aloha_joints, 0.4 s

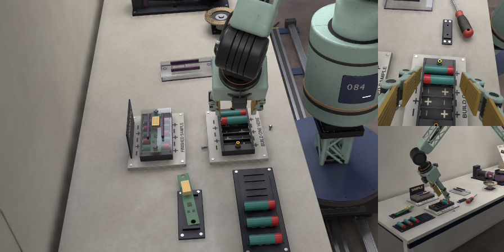R joints 38 36 105 -19 67 -22, 447 -448 96, -52 2 -85, 7 100 -1, 80. Torso joints 39. Camera 1418 -557 933, -74 -1 -68, 4 100 -6
[0.657, 0.621, 1.830, -0.329, 1.175, -0.379, 0.45, 0.039]

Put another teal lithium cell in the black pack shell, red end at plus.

[0.766, 0.568, 1.828, 0.006, 1.038, -0.102, 0.45, 0.039]
